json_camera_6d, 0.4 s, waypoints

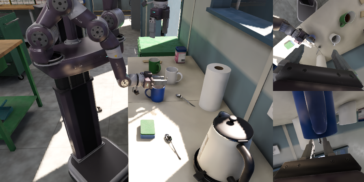R 143 -57 1017, 94 0 33, -28 -54 79, 30. L 114 -298 962, 0 84 55, 68 -41 61, 94. Camera 641, -1 -84 -55
{"right": {"position": [0.143, -0.057, 1.017], "rotation": [-0.178, 0.840, 0.512, -0.279, -0.542, 0.792], "gripper": 0.030}, "left": {"position": [0.114, -0.298, 0.962], "rotation": [-0.736, -0.370, 0.567, 0.677, -0.407, 0.613], "gripper": 0.094}}

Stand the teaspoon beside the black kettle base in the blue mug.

{"right": {"position": [0.137, -0.058, 0.962], "rotation": [-0.332, 0.747, 0.576, -0.137, -0.642, 0.754], "gripper": 0.030}, "left": {"position": [0.114, -0.298, 0.962], "rotation": [-0.736, -0.369, 0.567, 0.677, -0.408, 0.613], "gripper": 0.094}}
